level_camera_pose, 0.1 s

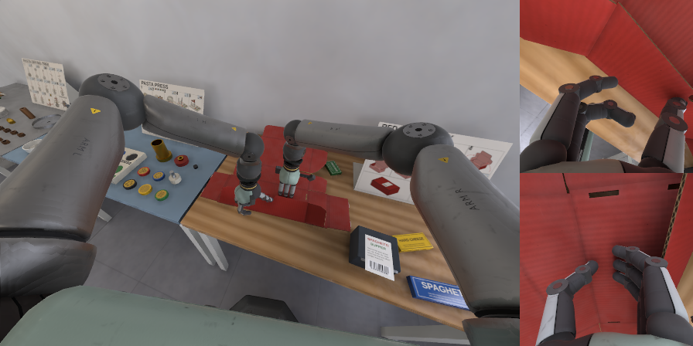R 120 620 462, 1 100 2, -26 2 -96, 22, tips 0 -22 145, 23 17 146, 0 18 146, -23 16 146. L -48 603 360, -7 100 -1, 93 7 36, 60, tips 0 100 129, 23 6 137, 0 22 97, -23 0 140. Base. Camera 641, 0 74 67, 100 0 0
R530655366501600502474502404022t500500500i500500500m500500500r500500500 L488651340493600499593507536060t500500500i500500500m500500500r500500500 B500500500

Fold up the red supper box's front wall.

R530659365501600500474500403021t500506499i500506502m500505502r500506502 L488650340483598494591518537045t500485511i500500501r500501499
